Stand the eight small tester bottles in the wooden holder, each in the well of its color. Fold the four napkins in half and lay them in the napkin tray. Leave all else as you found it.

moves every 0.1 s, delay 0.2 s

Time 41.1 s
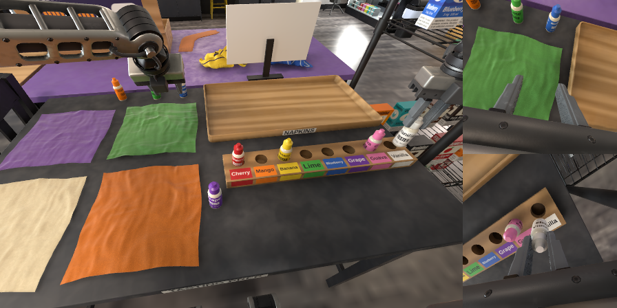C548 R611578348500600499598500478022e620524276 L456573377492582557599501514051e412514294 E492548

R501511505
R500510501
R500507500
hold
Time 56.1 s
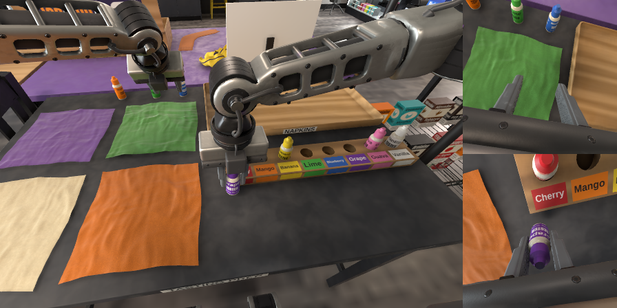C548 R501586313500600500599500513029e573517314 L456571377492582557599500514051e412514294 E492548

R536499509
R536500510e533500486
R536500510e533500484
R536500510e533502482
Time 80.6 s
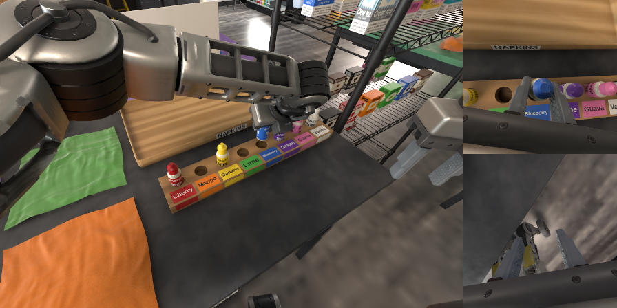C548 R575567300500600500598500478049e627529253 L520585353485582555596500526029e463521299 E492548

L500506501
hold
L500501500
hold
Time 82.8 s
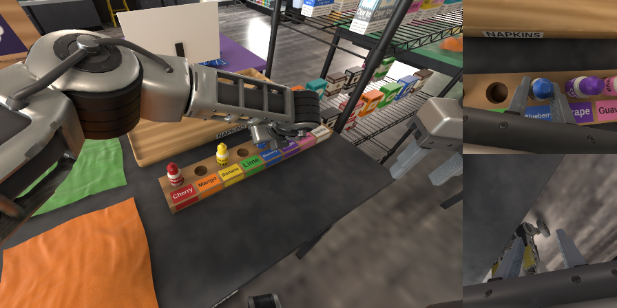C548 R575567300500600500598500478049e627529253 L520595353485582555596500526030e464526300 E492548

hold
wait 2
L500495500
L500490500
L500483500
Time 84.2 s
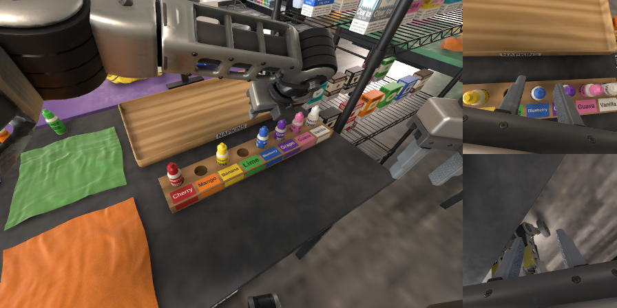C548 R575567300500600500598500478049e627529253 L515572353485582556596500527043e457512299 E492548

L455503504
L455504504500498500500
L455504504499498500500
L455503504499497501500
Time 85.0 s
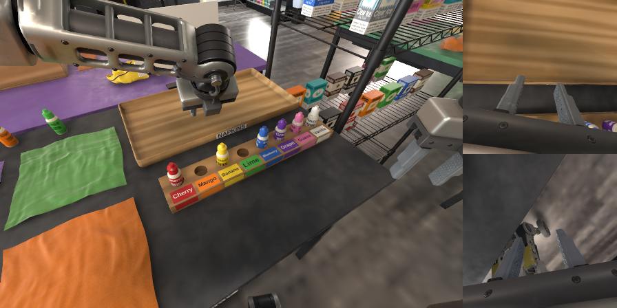C548 R575567300500600500598500478049e627529253 L478574356481582554595500532046e425509297 E492548

L455504504
L455503504500498500500
L455503504500498500500
L455503504500498500500
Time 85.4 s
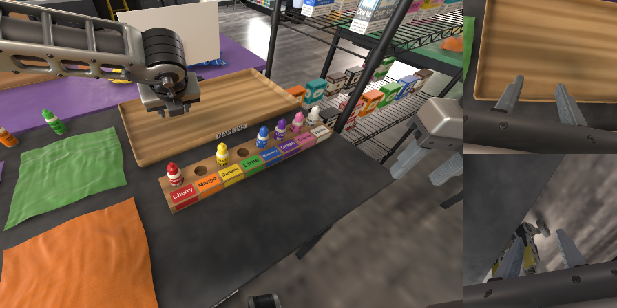C548 R575567300500600500598500478049e627529253 L458576358480582554594500535049e411510292 E492548

L455504503500498500500
L455504504500497501500
L455503504500497500503
L455503504500498500500
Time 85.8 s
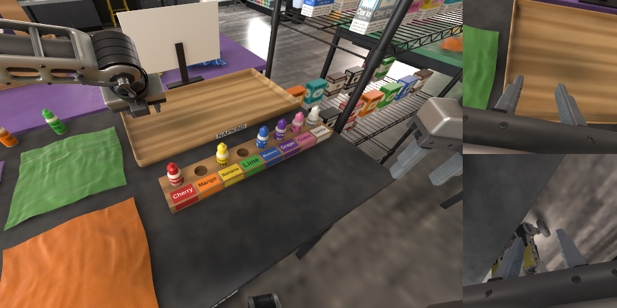C548 R575567300500600500598500478049e627529253 L439577360478582553592500538049e399512285 E492548

L455504503500498500500
L455504504500498500500e483503484
L455504504500498500500e485503485
L455503504500498500500e486504485
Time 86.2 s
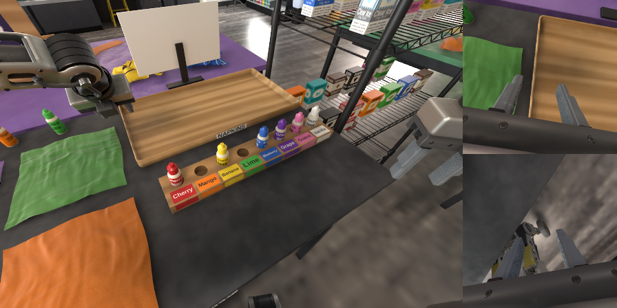C548 R575567300500600500598500478049e627529253 L418579362476582552591500542052e390514278 E492548

L455504503500498500503e487506486
L455503504500498500500e489504487
L455504503500497500500e491504489
L455503504e492507491
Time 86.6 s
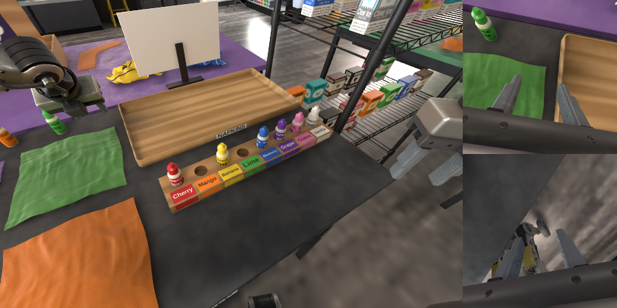C548 R575567300500600500598500478049e627529253 L401580363475582552590499544055e385516272 E492548

L455504504500498501500e493507491
L455503504500498501500
L457504504500498500500
L461506505500498500500
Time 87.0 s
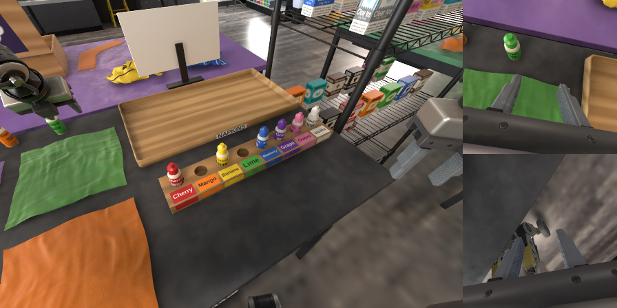C548 R575568300500600500598500478049e627529253 L382582365473582551589500547055e382519269 E492548

L466511507500498500500
L476516511
L484520513
L491520513
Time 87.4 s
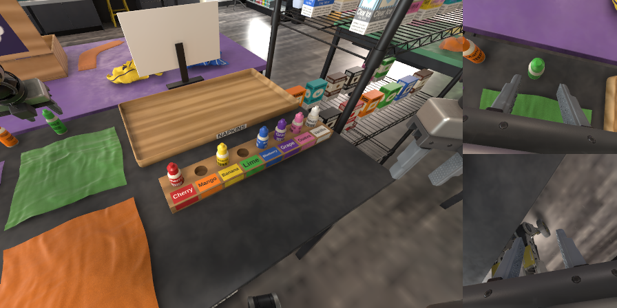C548 R575567300500600500598500478049e627529253 L367586368472582550587500549055e383523271 E492548

L493519512
L495516510
L496513508
L497508506
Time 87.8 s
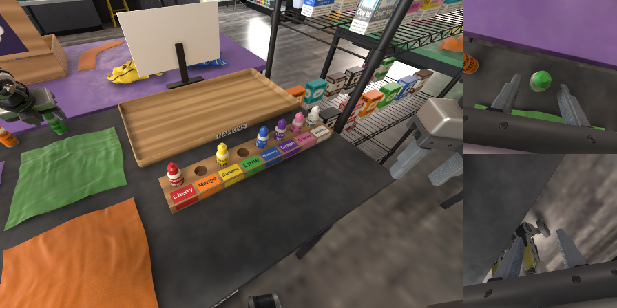C548 R575568300500600500598500478049e627529253 L364595373472582550587500549055e387529277 E492548

L498506504
hold
L499501500
hold
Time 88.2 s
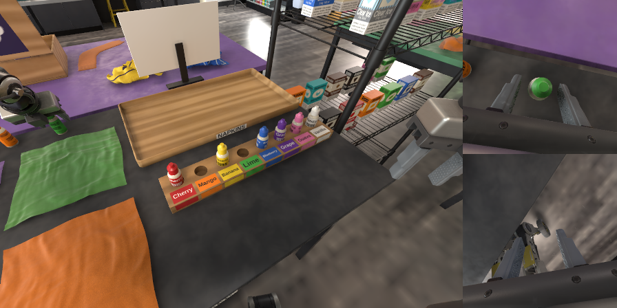C548 R575568300500600500598500478049e627529253 L363597375472582550587500549055e389531279 E492548

hold
L500500500500500500495
hold
L500500500500500500495
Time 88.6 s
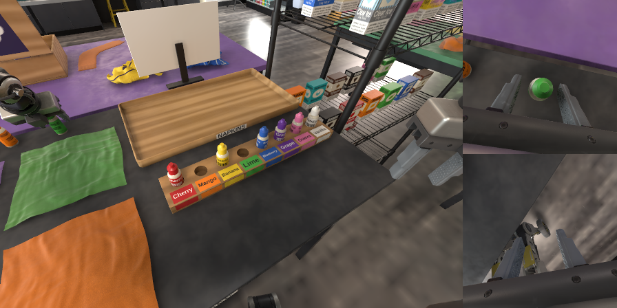C548 R575568300500600500598500478049e627529253 L363597375472582550587500549050e389531279 E492548

hold
L500500500500500500495
hold
L500500500500500500495
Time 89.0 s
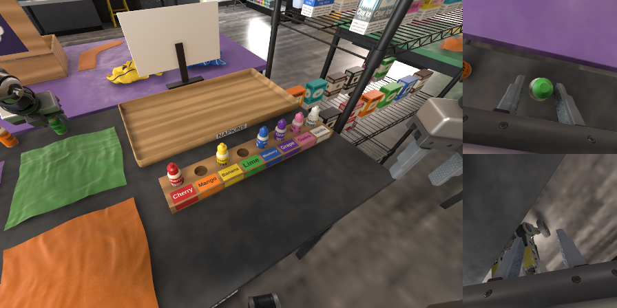C548 R575568300500600500598500478049e627529253 L363597375472582550587500549040e389531279 E492548

hold
L500500500500500500495
hold
L500500500500500500495
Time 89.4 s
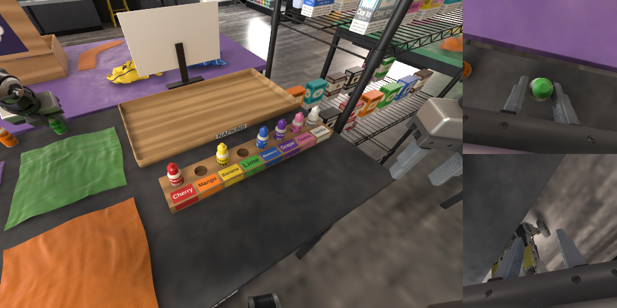C548 R575568300500600500598500478049e627529253 L363597375472582550587500549030e389531279 E492548

hold
L500500500500500500495
L500500500500500500504
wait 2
L500497500
L500494500
L500490500
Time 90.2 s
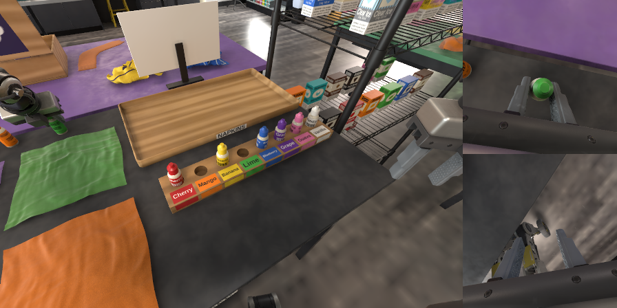C548 R575568300500600500598500478049e627529253 L363597375472582550587500549029e389531279 E492548

L500486500
L501481500
L502478500
L506478499
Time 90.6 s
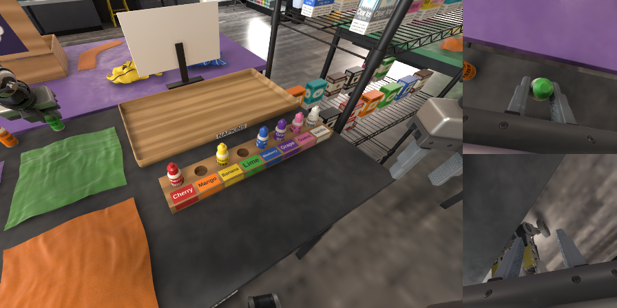C548 R575568300500600500598500478049e627529253 L363591375472582550587500549029e388528278 E492548

L512480499
L521486498
L530493498
L536498497e501488498
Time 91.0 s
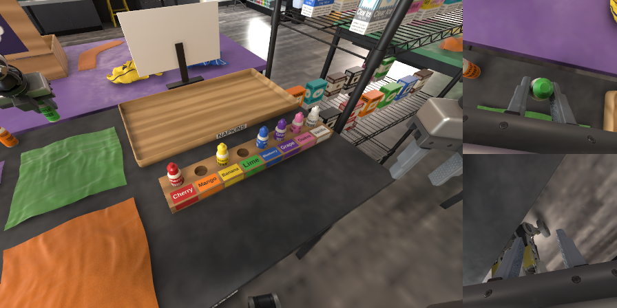C548 R575568300500600500598500478049e627529253 L368583374472582550587500549029e387523276 E492548

L538499497
L538499497500501500500
L538500497
L538500496
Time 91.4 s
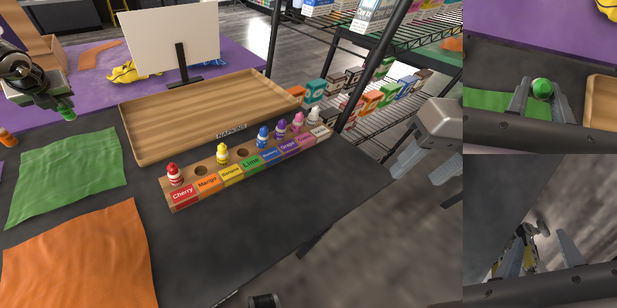C548 R575567300500600500598500478049e627529253 L384582373472582550588500548029e388519276 E492548

L538500496
L538499497
L538499497500501500500
L538499497
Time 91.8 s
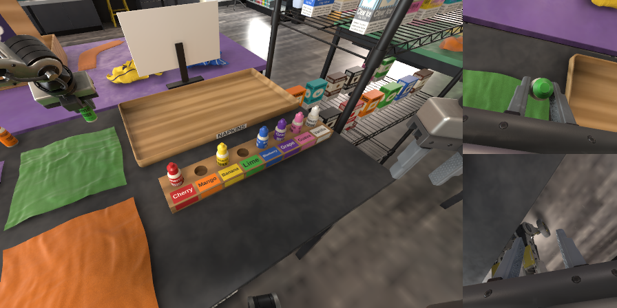C548 R575567300500600500598500478049e627529253 L400582371472582550588500548029e390517279 E492548

L538499497
L538500497e514493511
L538500497
L538500497500501500500
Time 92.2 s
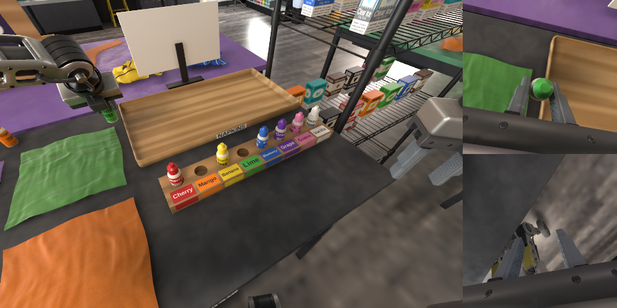C548 R575567300500600500598500478049e627529253 L416582370473582551588500547029e395515283 E492548

L538500497
L537500496
L538499496
L538499497
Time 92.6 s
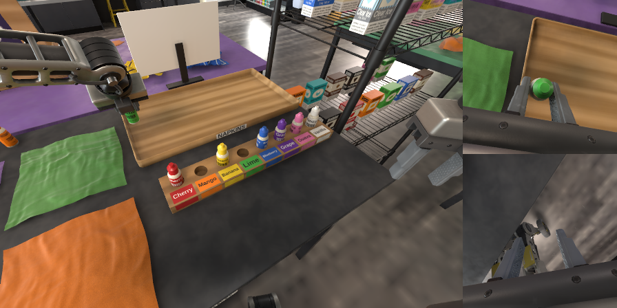C548 R575568300500600500598500478049e627529253 L432582368473582551588500547029e402514288 E492548

L538499497500501499500
L538500497
L538500497
L538499497
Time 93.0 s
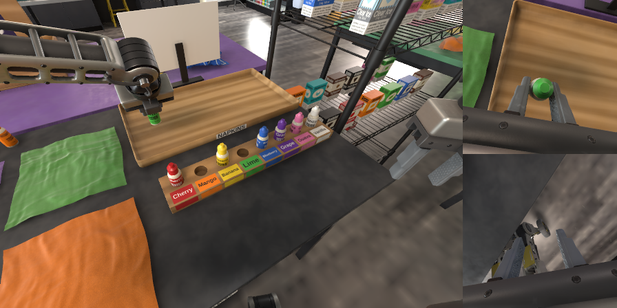C548 R575568300500600500598500478049e627529253 L448582367474582551589500546029e411514294 E492548

L538499497500501500500
L538499497
L538500496
L538500496
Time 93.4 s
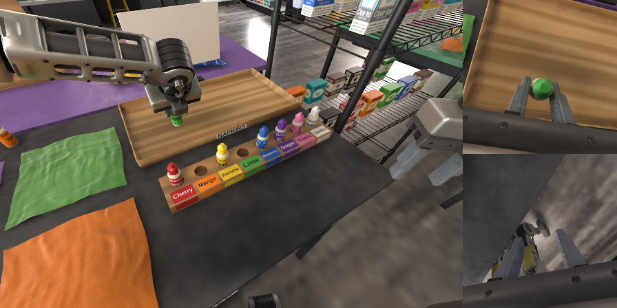C548 R575568300500600500598500478049e627529253 L465581366474582551589500545029e422514298 E492548

L538499497
L537499497500501500500
L537499496
L536500494
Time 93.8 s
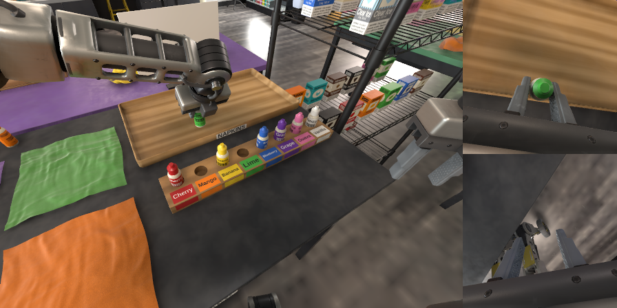C548 R575568300500600500598500478049e627529253 L481581364475582551589500545029e435516301 E492548

L535500492
L531501485
L527502479
L522502476
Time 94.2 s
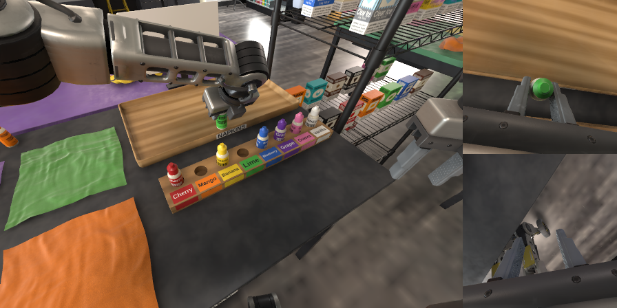C548 R575568300500600500598500478049e627529253 L495581360475582551590500545029e447517301 E492548

L518502475
L515502476
L513503478
L510506484
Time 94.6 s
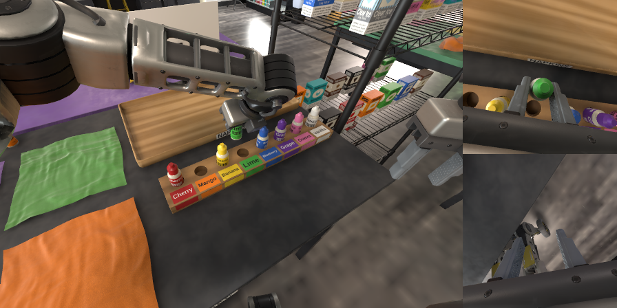C548 R575568300500600500598500478049e627529253 L503582350475582551590500544029e451516301 E492548

L507509490
L503511496
L501510499
L500508500
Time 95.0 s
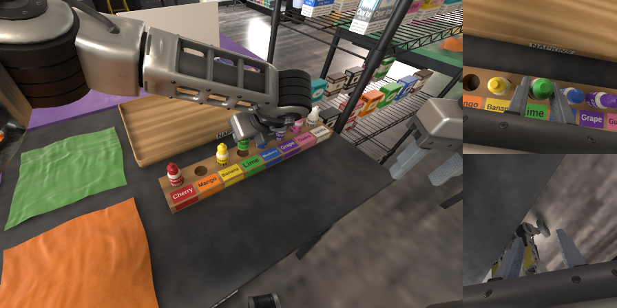C548 R575568300500600500598500478049e627529253 L506586345475582551590500544029e454518301 E492548

L500506500
hold
hold
hold
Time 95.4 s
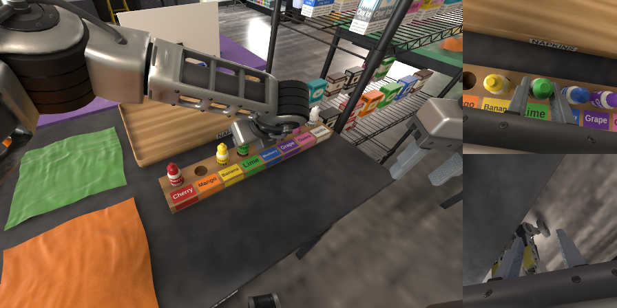C548 R575568300500600500598500478049e627529253 L506588345475582551590500544029e454519301 E492548

L500501500
L499502500
L499504500
L500506500
L500508500
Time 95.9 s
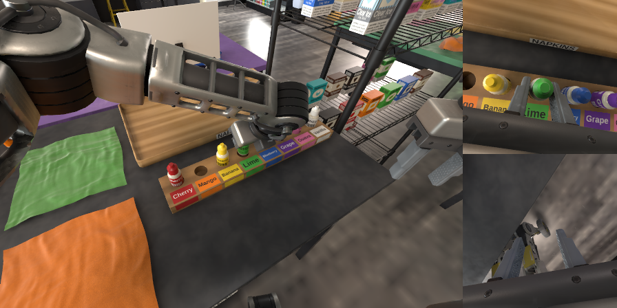C548 R575568300500600500598500478049e627529253 L506589345475582551590500544029e454519301 E492548

L500509500
L500509501
L500508500
L500507500
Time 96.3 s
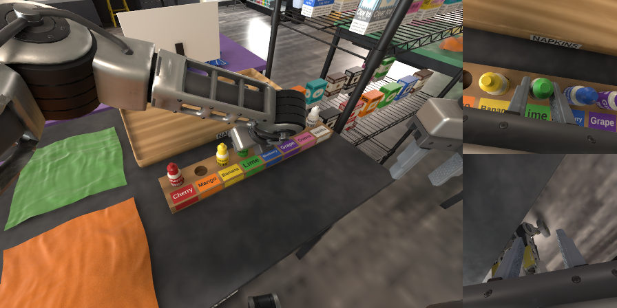C548 R575568300500600500598500478049e627529253 L506593345475582551590500544029e455522301 E492548

L500506500
L500504500
L500502500
hold
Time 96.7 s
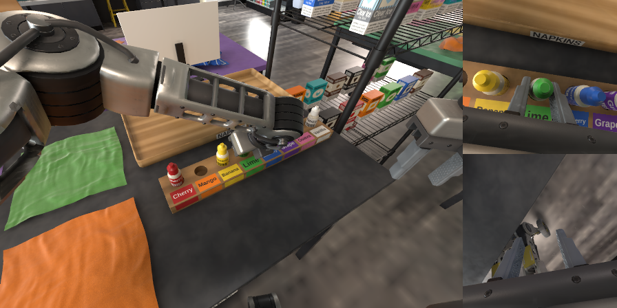C548 R575568300500600500598500478049e627529253 L506595345475582551590500544029e455523301 E492548

hold
L500502500500500500514
hold
hold
hold
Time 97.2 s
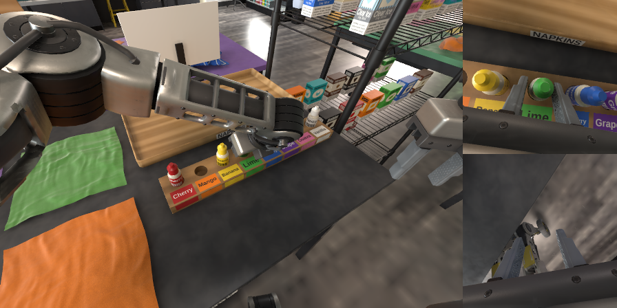C548 R575568300500600500598500478049e627529253 L506596345475582551590500544043e455523301 E492548

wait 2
L500495500
L500489500
L500482500
L500475500
L500466500
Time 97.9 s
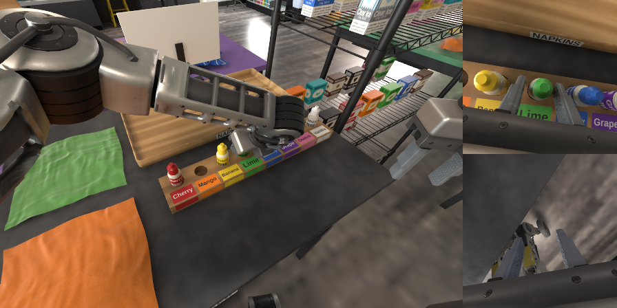C548 R575568300500600500598500478049e627529253 L506593345475582552590500544043e455521301 E492548

L499461500
L494462500
L487469500
L475482501500499500500
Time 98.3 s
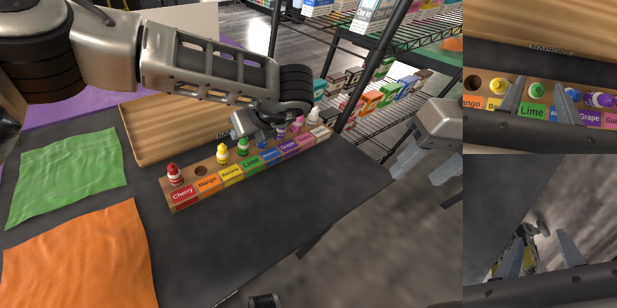C548 R575568300500600500598500478049e627529253 L506578345475582552590500544043e452512300 E492548

L463493502500499500503
L456500503500498500500
L454503502
L454504502500498501500
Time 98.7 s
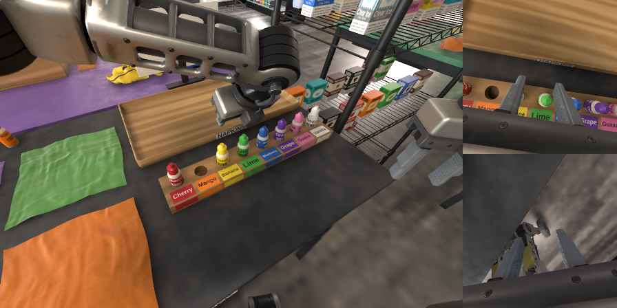C548 R575568300500600500598500478049e627529253 L494571345475582551589499545046e438508299 E492548

L454504502e463495491
L454504502500498500500
L454503502
L454503502499498500500
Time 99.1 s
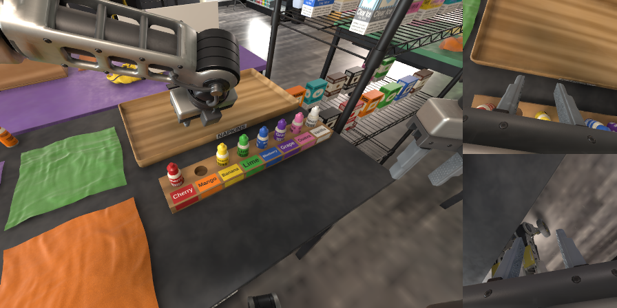C548 R575568300500600500598500478049e627529253 L474573346473582551588500547046e422507296 E492548

L454503502499498500503
L454504502
L454503502500499501500
L454504502500498501500
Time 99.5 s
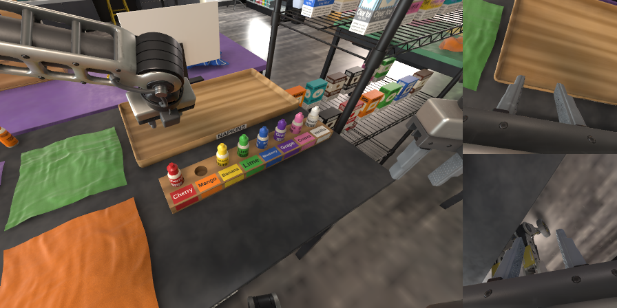C548 R575568300500600500598500478049e627529253 L455575347472582550587500549049e406508289 E492548

L454503502
L454504502500498500500
L454503502
L454503502500498500500e478503477
